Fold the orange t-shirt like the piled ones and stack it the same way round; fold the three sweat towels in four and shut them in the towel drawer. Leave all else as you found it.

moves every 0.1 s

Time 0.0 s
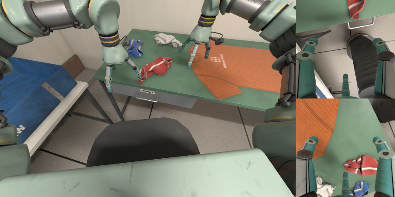C555 R558577374500600500400500490142t500418647i571541647m429541647e600529318 L469577335500600500599500510142t500582647i571459647m429459647e404524309 E494554

R499498499 L499499499
E490496
E465487
E432475
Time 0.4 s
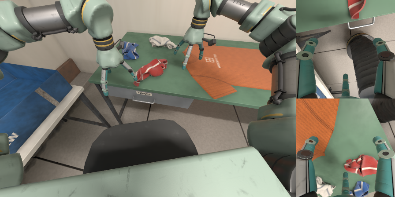C553 R547577378500600500401500483142t500418647i571541647m429541647e593530325 L461578332500600500598500518142t500582647i571459647m429459647e399524301 E490553

R500499498 E402464
E385458
E387459
E408467
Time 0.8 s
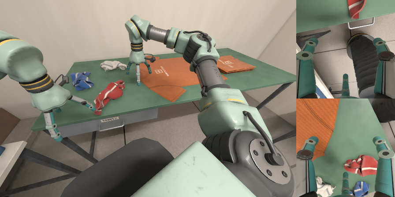C543 R477580382500600500420500440142t500418647i571541647m429541647e542533355 L420581302500600500580500560142t500582647i571459647m429459647e379528246 E463543

E443479
hold
hold
hold
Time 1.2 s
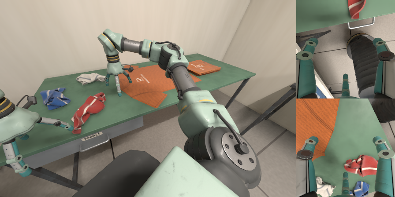C540 R456582376500600500429500430142t500418647i571541647m429541647e524534359 L411582290500600500570500571142t500582647i571459647m429459647e378529228 E455540

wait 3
E498500
E482500
E453500
E419500
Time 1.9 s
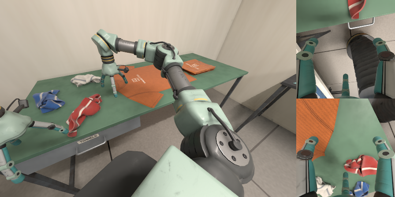C540 R446582373500600500434500425142t500418647i571541647m429541647e515534360 L407582283500600500565500576142t500582647i571459647m429459647e378529219 E451540

E393500
E383500
E392500
E418500
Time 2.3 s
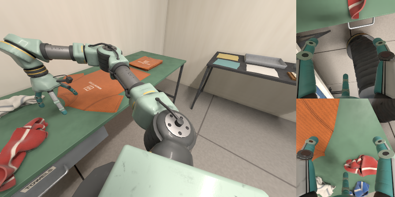C540 R387582334500600500475500403142t500418647i571541647m429541647e454534353 L393582236500600500525500597142t500582647i571459647m429459647e396529166 E424540

hold
hold
hold
hold
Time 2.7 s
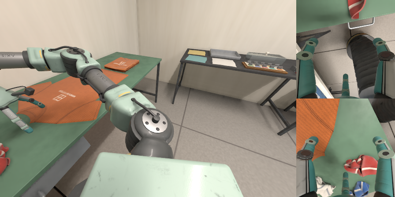C540 R372582314500600500491500400142t500418647i571541647m429541647e435534344 L393582219500600500508500600142t500582647i571459647m429459647e408529150 E415540

hold
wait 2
R501497499 L501497499
R501492499e497495497 L501493499e499495501
R501484499e497487497 L501485500e499487501
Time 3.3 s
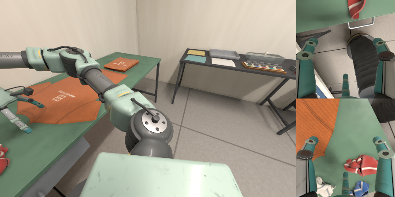C540 R372581314500600500491500400142t500418647i571541647m429541647e435535344 L393582218500600500508500600142t500582647i571459647m429459647e408529150 E415540

R501475499e497478497 L501475500e499478501
R501468499e498471497 L502468499e500471501
R501465499e498469496 L502465499e500469501
R501466499e498470496 L502467499e500470501
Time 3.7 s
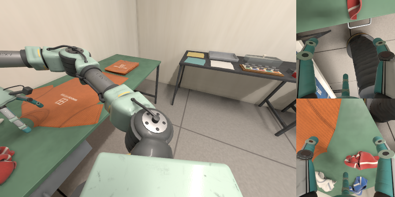C540 R372580314500600500491500400142t500418647i571541647m429541647e435535344 L394580218500600500508500600142t500582647i571459647m429459647e408529150 E415540

R501470499e497473497 L501471499e500473501
R501472499e498474498 L501473499e499475501
R501472499e498474498 L501472499e499474501
R501472499e498474498 L501472499e499474501
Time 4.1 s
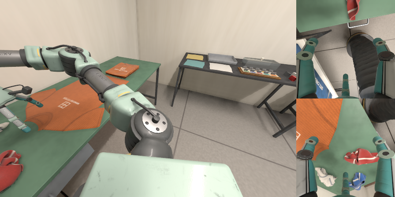C540 R372580314500600500491500400142t500418647i571541647m429541647e435534344 L394580218500600500508500600142t500582647i571459647m429459647e408529150 E415540

R502476499e498476499 L501476499e498477501
R502484499 L501484499e498485501
Le498493501
hold
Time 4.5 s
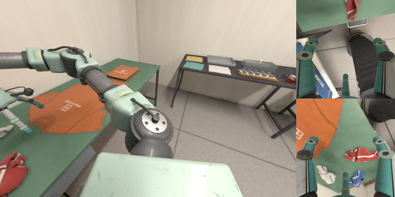C540 R372582314500600500491500400142t500418647i571541647m429541647e435534344 L394582218500600500508500600142t500582647i571459647m429459647e408529150 E415540

hold
hold
hold
B500499500
B501495498
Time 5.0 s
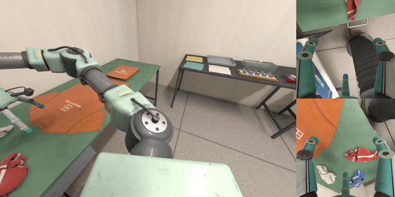C540 R372582314500600500491500400142t500418647i571541647m429541647e435534344 L394582219500600500508500600142t500582647i571459647m429459647e408529150 E415540

B502488495
B503480492
L501499504 B504472489
B505464485
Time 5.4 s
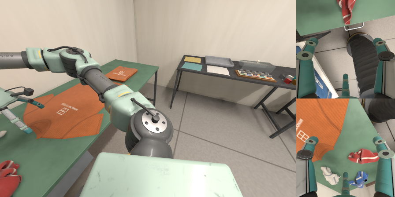C540 R372582314500600500491500400142t500418647i571541647m429541647e435534345 L393582219500600500508500600142t500582647i571459647m429459647e408529152 E415540

B505457483
B506452481
B507447478
R501498500 B507442476
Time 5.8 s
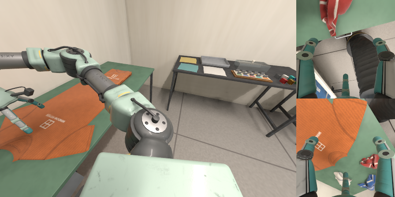C540 R372582314500600500491500400142t500418647i571541647m429541647e435534345 L394582219500600500508500600142t500582647i571459647m429459647e408529150 E415540

B508438475
B508436474
B508434473
B508433473
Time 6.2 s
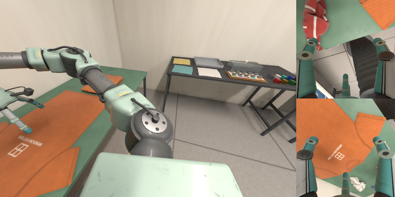C540 R372582314500600500491500400142t500418647i571541647m429541647e435534344 L394582219500600500508500600142t500582647i571459647m429459647e408529150 E415540

B509433473
B509434473
B508436474
B507439475
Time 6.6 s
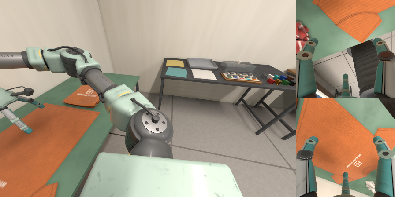C540 R372582314500600500491500400142t500418647i571541647m429541647e435534344 L394582218500600500508500600142t500582647i571459647m429459647e408529150 E415540

B507442477
B507447479
B506453481
B505459483
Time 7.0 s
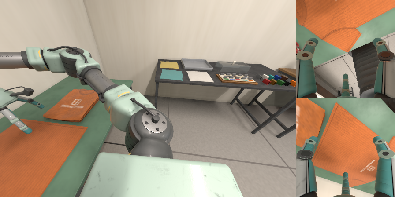C540 R372582313500600499491499400142t500418647i571541647m429541647e435534343 L394582218500600499508500600142t500582647i571459647m429459647e408529149 E415540

B505465486
B504472489
B503480492
B502488495
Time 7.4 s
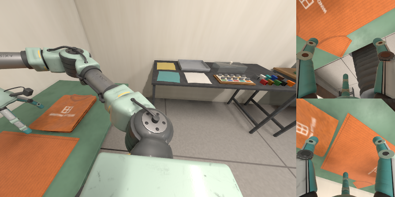C540 R372582313500600499491499400142t500418647i571541647m429541647e435534342 L394582218500600499508501600142t500582647i571459647m429459647e408529148 E415540

hold
hold
hold
hold
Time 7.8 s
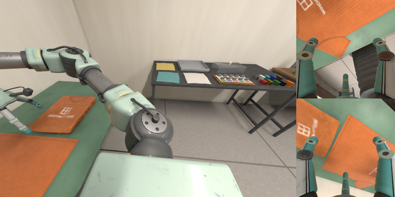C540 R372581313500600500491500400142t500418647i571541647m429541647e435534344 L394582218500600500508500600142t500582647i571459647m429459647e408529150 E415540

hold
hold
hold
hold
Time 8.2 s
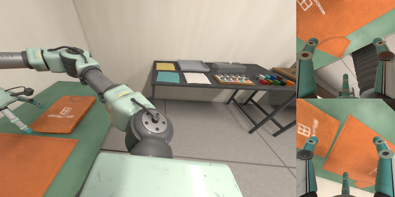C540 R372582314500600500491500400142t500418647i571541647m429541647e435534344 L394582218500600500508500600142t500582647i571459647m429459647e408529150 E415540

hold
E502501
E516502
E541506
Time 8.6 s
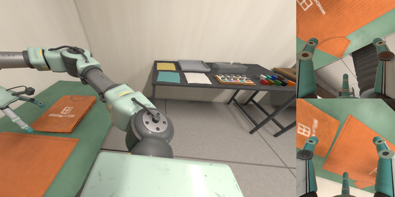C540 R373582316500600500490500401142t500418647i571541647m429541647e437534345 L393582220500600500510500600142t500582647i571459647m429459647e407529151 E416540

E572510
E603515
E629518
E647521
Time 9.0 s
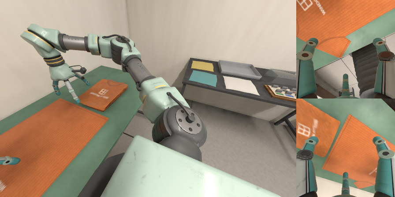C543 R414581357500600500453500412142t500418647i571541647m429541647e484533361 L397581261500600500546500589142t500582647i571459647m429459647e384528192 E438543

E657522
E658522
E649521
E632519
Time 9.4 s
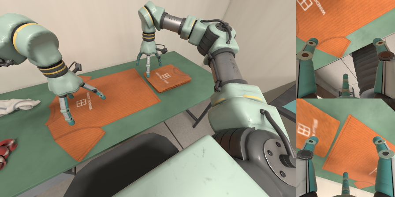C549 R512579384500600500408500460142t500418647i571541647m429541647e569531343 L439579319500600500592500540142t500582647i571459647m429459647e386526274 E477549

E607515
E576511
hold
hold
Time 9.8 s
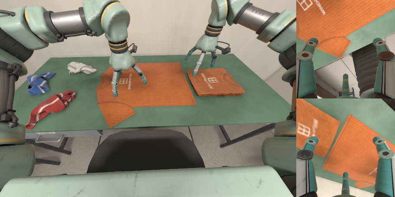C552 R569578369500600500400500498142t500418647i571541647m429541647e606530309 L477578337500600500600500503142t500582647i571459647m429459647e410525315 E499552

hold
hold
hold
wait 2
R500505499500494500500t500506500i495497500m505497500 L488505505500494500500t500494500i495503500m505503500
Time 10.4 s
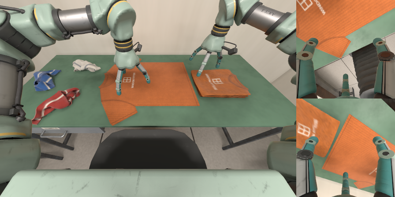C552 R572578367500600500400500500142t500418647i571541647m429541647e608530307 L479578337500600500600500501142t500582647i571459647m429459647e412525317 E500552

R500511499500488500500t500512500i490494500m510494500 L476511511500488500500t500488500i489506500m511506500
R501516499500483500500t500511500i490495500m510495500 L466516516500482500500t500489500i490506500m510506500
R500517499500481500500t500509499i491495499m509495499 L463517516500481500500t500491500i491505500m509505500
R500517499500480500500t500506500i491495500m509495500 L464518516500480500500t500494500i490506500m510506500
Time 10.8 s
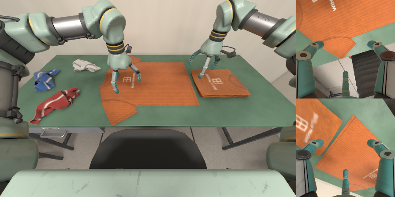C552 R572583367500600500402500482117t500433647i557533647m443533647e608532307 L469583342500600499598500519118t500568647i558467647m442467647e406528315 E500552

R501516498500480500500t500505500i491494500m509494500 L465517516500480500500t500495500i490506500m510506500
R501517498500480500500t500506500i490494500m510494500 L467517515500480500500t500495500i491505500m509505500
R502517498500480500500t500507500i490494500m510494500 L467517515501480500500t500493500i490506500m510506500
R501516499501480500500t500508500i490494500m510494500 L469516514501481500500t500492500i490506500m510506500
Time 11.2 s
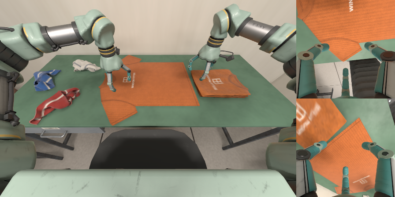C552 R573589367500600500409500460093t500441647i546526647m454526647e609535307 L458589348500600500591500541094t500560647i545474647m455474647e398533312 E500552

R501516499501480500500t500508500i490494500m510494500 L470516514501481500500t500492500i490506500m510506500
R501516499500480500500t500508500i490494500m510494500 L471516514500481500500t500491500i490506500m510506500
R501516499500480500500t500508500i490494500m510494500 L472516513500480500500t500491500i490506500m510506500
R500515499500481500500t500508500i495498500m505498500 L473516512500480500500t500492500i495503500m505503500
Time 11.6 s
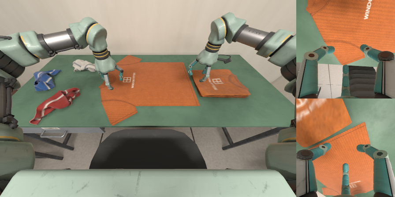C552 R573595367500600500420500440068t500451647i534519647m466519647e610537307 L449595352500600500580500560068t500549647i534481647m466481647e393537310 E500552

R500515499500481500500t500511500i496498500m504498500 L474516512500480501500t500489500i496502500m504502500
R500515498500481500500t500512500 L476515511500480501500t500488500
R501515499500480500500t500504499i493496498m507496498 L477515511500480500500t500492498i487507496m513507496
R501515499501480500500t500513496i480489493m520489493 L478515510501480500500t500497500i499501500m501501500
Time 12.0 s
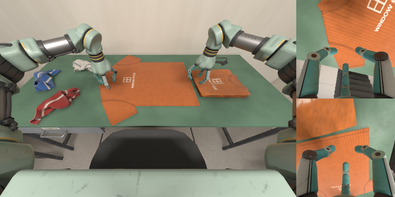C552 R574600367500600500435500424053t500462646i528516646m472516646e611540307 L441600357500600499564500577049t500536646i526485645m474485645e390541308 E500552

R501515499501480500500t500504499i496497499m504497499 L479515510501481500500t500499500
R501515498500480500500t500500501i506504502m494503502 L481515509500481500500i505497501m495497501
R501514499500480500500t500496502 L482514509500481500500t500499500
R501514499500481500500 L483514508500480500500
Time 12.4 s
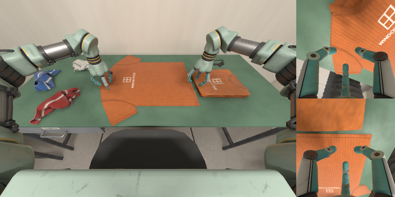C552 R574605367500600500454500411052t500465646i529517646m471516646e611542307 L435605360500600499546500589055t500536647i530482646m470482646e388545307 E500552

R500514499500481500500 L485514507501480500500
R500514499500481500500i501500500 L486514507501480500500
R500514499500480500500i501500500m499501500 L488514506500480500500
R500514499501480500500 L489514506500480500500
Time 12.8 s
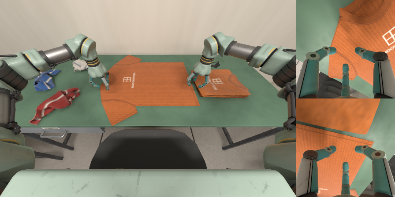C552 R574610367500600500475500403054t500464646i530518647m470517647e611544307 L430610363501600500525500597055t500536647i531482646m469482646e387549306 E500552

R500514499501480500500 L490514505500481501500
R500513499500480500500 L492513504500481501500
R500513498500481500500 L493513503500482500500
R500513498500487500500 L495513503501486500500
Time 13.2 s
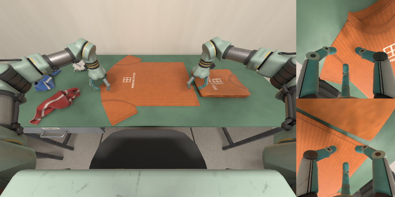C552 R574615367500600500497500400055t500464646i531518647m469518647e611546308 L427615364500600499504500600055t500536647i531482646m469482646e387552306 E500552

R500513498500493500500 L495513503
R500512499 L496513503
R500512499 L496512502
R500512499 L497512502
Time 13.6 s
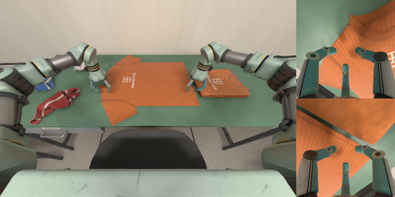C552 R574620367500600500501500400055t500464646i531518647m469518647e611548308 L426620366500600500499500600055t500536647i531482646m469482646e387555306 E500552

R500512499 L498512501
R500512499 L498511501
R500511499 L499511500
R500507499
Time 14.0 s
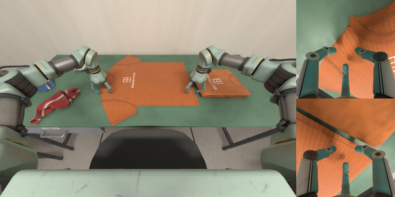C552 R574624367500600500500500400055t500464646i531518647m469518647e610551308 L425624366500600500499500600055t500536647i531482646m469482646e388558306 E500552

L500503499
hold
L500499499
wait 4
R500498497 L500498498
L501497498
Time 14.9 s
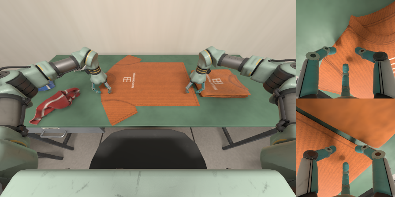C552 R574625367500600500501500400055t500464646i531518647m469518647e610552308 L425625366500600500499500600055t500536647i531482646m469482646e388558306 E500552

hold
hold
R500498499
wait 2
R496501500 L501502499
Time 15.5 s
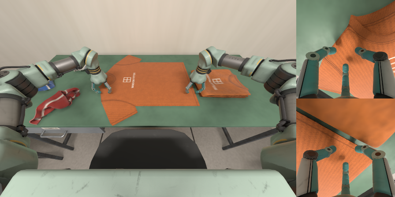C552 R574624367500600500500500400055t500464646i531518647m469518647e611551308 L426624366500600500499500600055t500536647i531482646m469482646e388558306 E500552

R493504500 L502505499
R491506500 L503508500499501500500
R493506500 L502508500
R495506499 L502507499
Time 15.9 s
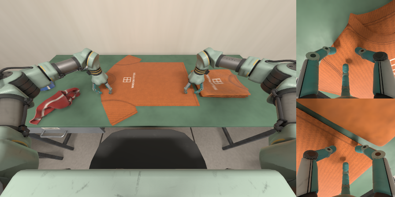C552 R572626367500600500500500400055t500464646i531518647m469518647e609553309 L426627366500600500500500600055t500536647i531482646m469482646e389559307 E500552

R498505499 L501506499500500500500
R499505499 L500505499
R500504499 L500504499
R500505499 L500503499
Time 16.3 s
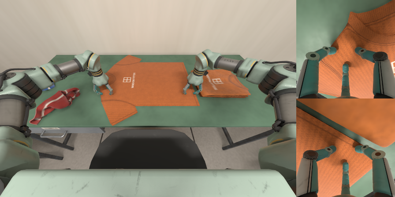C552 R571628368500600500500500400055t500464646i531518647m469518647e609554309 L426629366500600499500501600055t500536647i531482646m469482646e389561307 E500552

R500504499 L500502499
hold
L500501498
hold
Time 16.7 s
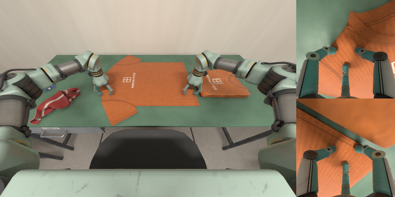C552 R571629368500600500500500400055t500464646i531518646m469518646e608555310 L427629367500600500500500600055t500535647i531482646m470482646e389561307 E500552

R500501499
Lm499500501
hold
Rt500505500i496498500m504497500 Lt500495500i496502500m503502500
L500502499m504502500
R500502498i496498500 Lt500495500i496502500m504502500
Rt500505500i496498500m504498500 Lt500495500i496502500m504502500
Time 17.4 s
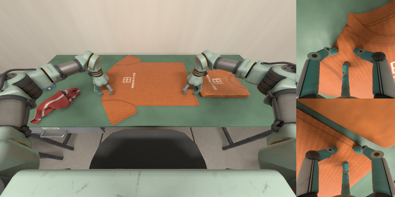C552 R571629368500600500500500400048t500468646i528516646m472516646e608555310 L427629367500600500500500600048t500531647i527484646m472483646e389561307 E500552

Ri496498500m504498500 Lt500495500i496502500m504503500
Rt500505500i496498500m504498500 Lt500495500i496502500
Rt500505500i496498500m504498500 Lt500495500i496502500m504503500
R501502499500500500500t500505500i497498500m504498500 Lt500495500i496502500m504502500
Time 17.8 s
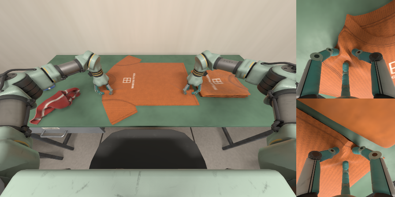C552 R571629368500600500501500400039t500474647i524514646m474515647e608555310 L427629367500600500500500600039t500526647i523486646m474485647e389561307 E500552

Rt500505500i497498500m504498500 Lt500495500i496502500m504502500
Rt500505500i497498500m505498500 Lt500495500i496503500m505502500
Rt500505500i497498500m505497500 Lt500495500i496503500m505503500
Rt500505500i497498501 Lt500495500i496503500m505503500
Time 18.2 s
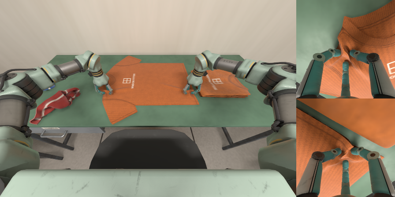C552 R571629368499600500501500400031t500479647i520512646m477513647e608555310 L427629367500600500500500600030t500520647i519489646m477487647e389561308 E500552

Rt500505500i497498501m505497500 Lt500495500i496502500m505503500
Rt500505500i496498500m505497500 Lt500494499i496502500m501500499
Rt500506500i495497500m506497500 Lt500494500i496502500
Rt500506500i495497500m502500499 Lt500495500i496502500
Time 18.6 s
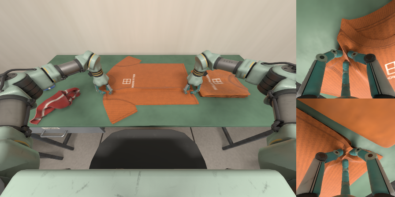C552 R571629368499600500501500400022t500485647i516509647m480511647e608555310 L427629367501600500500500600022t500514647i514492647m477487647e389561308 E500552

Rt500506500i496497500 Lt500495500i496502500
Rt500506499i495497499m501500499 Lt500495500i496503500m500499500
Rt500506500i495497500 Lt500494500i495503500
R501502498t500506500m501500500 Lt500500499i495504499
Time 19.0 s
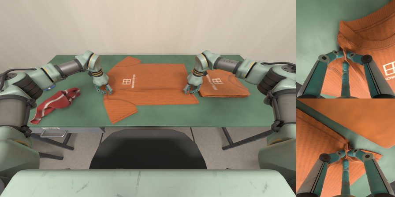C552 R571629368500600500501500400014t500492647i511507647m479512647e608555310 L427629367500600500500500600017t500510647i511493647m477486646e389561308 E500552

Rt500501500i495497500 Lt500501499i494504499
Rt500500499i496497499 Lt500494497i494505496m505503498
Rt500514492i484490490m515491493 Lt500480490i479513485m521512490
Rt500526483i471483476m530483481 Lt500470481i468519470m533519478
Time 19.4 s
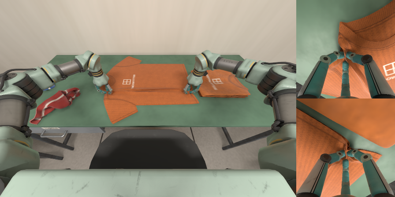C552 R571629368500600500501500400010t500492647i509506647m482511646e609555310 L427629367500600500500500600010t500508646i507493647m483490644e389561308 E500552

Rt500534474i462478462m537478469 Lt500468476i464523463m532519474
Rm530482474 Lm526516478
Ri464477463m528483475 Lt500470477
Lm525515479
R501502498500500500500
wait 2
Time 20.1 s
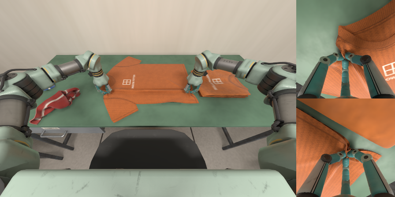C552 R571629368500600501501501400003t500494646i508507646m490507643e609555310 L427630367500600500500500600004t500506645i504490645m490493641e389561307 E500552

R500502498 L500502498
R499503498 L501502498
R498503498 L502503498
R498503497 L502503498
R497503497 L502503498
